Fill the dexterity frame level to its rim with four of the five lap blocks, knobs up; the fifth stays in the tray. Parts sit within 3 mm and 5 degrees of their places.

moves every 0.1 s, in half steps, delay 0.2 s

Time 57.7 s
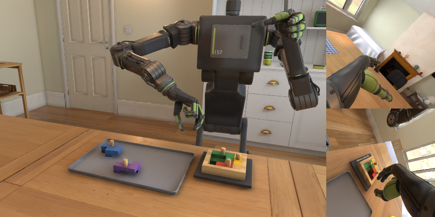C517 R522579453507590456599490495027t515526625i524568626m506568625r490540566l479539559e456528536 L576496436414517451451502587096t515512623i521394624m504394625r487393622l472396602e633560485

R458492504490534490500
R456494506492534490500
R454496510493534488500
R453498512495534486500
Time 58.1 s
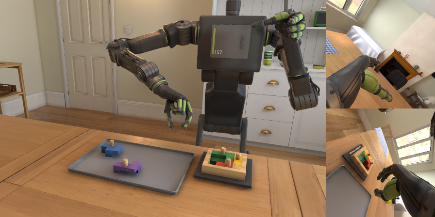C517 R512577452500585447594482471027t515526625i524568626m506568625r490540566l479539559e451525546 L576496436414517451451502587096t515512623i521394624m504394625r487393622l472396602e633560485

R453498512495534486500
R453498512497536486500
R453498512497536488500
R453496512497536488500
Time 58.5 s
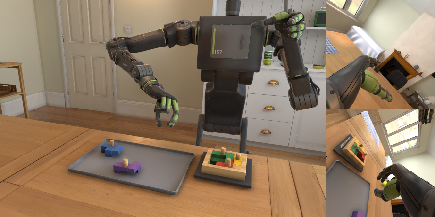C517 R501577454494583445582472450027t515526625i524568626m506568625r490540566l479539559e449524556 L576496436414517451451502587096t515512623i521394624m504394625r487393622l472396602e633560485

R452498510497536486500
R455500512499534486500
R457502514499534488500
R461504514503536488500
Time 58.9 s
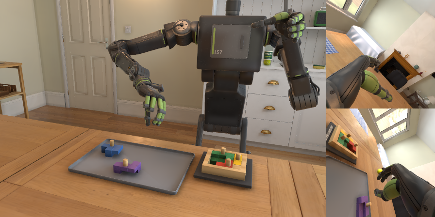C517 R490577457488583446562464431027t515526625i524568626m506568625r490540566l479539559e449528566 L576496436414517451451502587096t515512623i521394624m504394625r487393622l472396602e633560485

R465506516507536488500
R465508518507534488500
R465510518509534488500
R467510518511534487500
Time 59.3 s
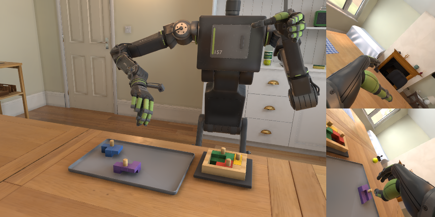C517 R481578460483586452539461417027t515526625i524568626m506568625r490540566l479539559e450533572 L576496436414517451451502587096t515512623i521394624m504394625r487393622l472396602e633560485

R467510518511532487500
R467510520509532488500
R465510520509534488500
R467510520511534487500
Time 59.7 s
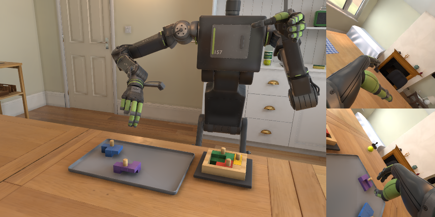C517 R473581464482591463513465407027t515526625i524568626m506568625r490540566l479539559e451534575 L576496436414517451451502587096t515512623i521394624m504394625r487393622l472396602e633560485

R467510518511534485500
R465510518509534486500
R465510518509532488500
R465510520511532487500
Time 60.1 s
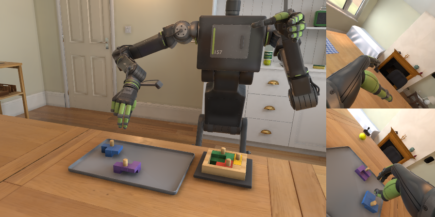C517 R465584469484595475486472405027t515526625i524568626m506568625r490540566l479539559e452535576 L576496436414517451451502587096t515512623i521394624m504394625r487393622l472396602e633560485

R465508520511534487500
R463508518511534487500
R465510518509532488500
R469510517510530490500
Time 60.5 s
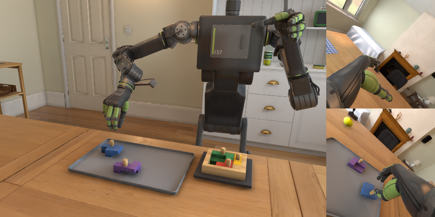C517 R457587473489598485460482410027t515526625i524568626m506568625r490540566l479539559e452536576 L576496436414517451451502587096t515512623i521394624m504394625r487393622l472396602e633560485

R475508515510526492500
R482502511506518494500
R488500507502510496500e498494496
R494500504502506498500
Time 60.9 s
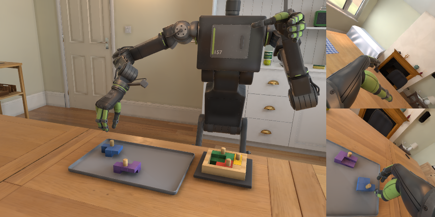C517 R450589477495600494440493420027t515526625i524568626m506568625r490540566l479539559e452537575 L576496436414517451451502587096t515512623i521394624m504394625r487393622l472396602e633560485

hold
hold
hold
R510506496
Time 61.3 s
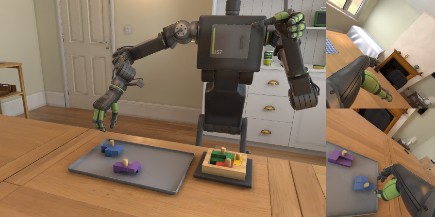C517 R449590477497600496436495424027t515526625i524568626m506568625r490540566l479539559e452537574 L576496436414517451451502587096t515512623i521394624m504394625r487393622l472396602e633560485

R516518489
R521530483
R523536481
R517536487
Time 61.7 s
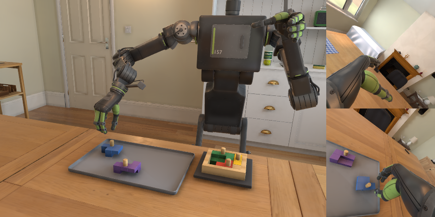C517 R450592476497600496436495424027t515526625i524568626m506568625r490540566l479539559e453539573 L576496436414517451451502587096t515512623i521394624m504394625r487393622l472396602e633560485

R510530496
R504522502
R502514502
R500506502
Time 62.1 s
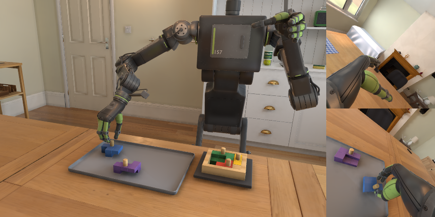C517 R453600473497600496436495424027t515526625i524568626m506568625r490540566l479539559e457546570 L576496436414517451451502587096t515512623i521394624m504394625r487393622l472396602e633560485

hold
hold
Rt500507500i500493500m500494500
Rt500503500i500497500m500499500
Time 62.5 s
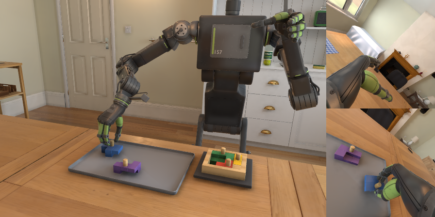C517 R453602473497600496436495424027t515526625i524568626m506568625r490540566l479539559e457547570 L576496436414517451451502587096t515512623i521394624m504394625r487393622l472396602e633560485

Rt501507498i499496499m500497499r500500499l500500499
Rt500505500i500494500m500495500r500500501l501500500
Rt500503500i500495500m500495500r500500501
Ri500495500m500496500r500500501l500500501
